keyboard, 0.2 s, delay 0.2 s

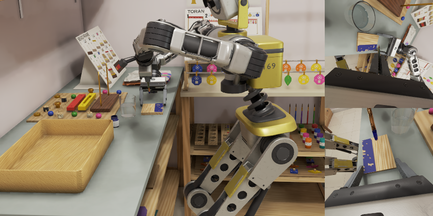R -62 574 1851, -3 67 -74, -100 0 3, 89. L -75 431 1731, 2 74 68, 2 -68 73, 5. Base. Camera 591, -1 31 95, 100 4 0

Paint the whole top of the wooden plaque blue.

R> x10 L> d5 f17 w15 i1 x5
